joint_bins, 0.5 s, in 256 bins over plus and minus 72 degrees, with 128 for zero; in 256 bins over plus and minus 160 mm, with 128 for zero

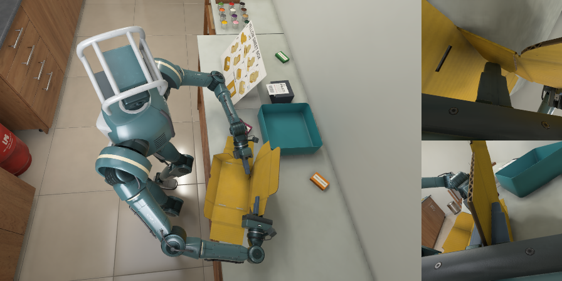R joints 51 33 -43 52 142 -86 -77, 557 -159 141, -4 100 2, 96 4 -28, 3. L joints 54 36 -73 102 56 -38 95, 508 -1 42, 42 -68 -60, 30 -52 80, 0. Torso joints 350. Base. Camera 366 -499 1142, -5 49 -87, 98 20 6

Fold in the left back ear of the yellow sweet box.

128 128 128 128 128 128 128 1 129 153 131 157 125 114 129 0 128 128 128 128
